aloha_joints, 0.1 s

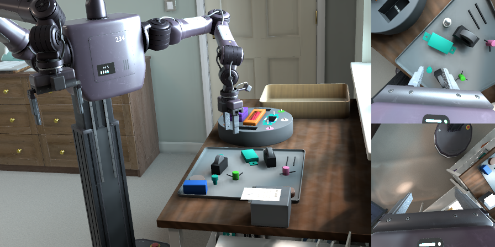R joints -9 134 22 118 -72 41 138, 399 -314 400, 0 0 -100, 0 100 0, 110. L joints 69 94 -90 127 -72 -11 22, 299 376 138, 0 0 -100, 99 -15 0, 49. Torso joints 757. Base. Camera 1628 -737 778, -78 53 -33, 58 81 -9
[1.210, 1.643, -1.565, 2.216, -1.265, -0.189, 0.391, 0.44, -0.163, 2.344, 0.384, 2.066, -1.262, 0.722, 2.404, 1.00, 0.757, 0.000, 0.000, 0.000]

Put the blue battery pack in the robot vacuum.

[1.209, 1.462, -1.541, 2.198, -1.320, -0.221, 0.441, 0.44, -0.164, 2.344, 0.384, 2.066, -1.262, 0.721, 2.403, 1.00, 0.757, 0.000, 0.000, 0.000]
